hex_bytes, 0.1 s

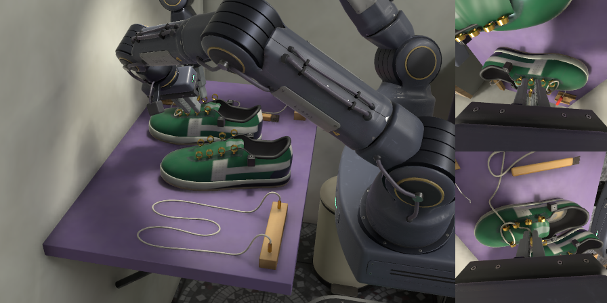R -65 534 1092, 20 95 -22, 92 -26 -31, 5. L -81 540 1034, 38 80 47, -92 26 31, 13. Base. Camera 645, 0 54 84, 100 0 0

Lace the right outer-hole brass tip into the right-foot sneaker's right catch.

7FE8027F78028827FBFFF80D8047FC7FA7BC7FBE10800800800
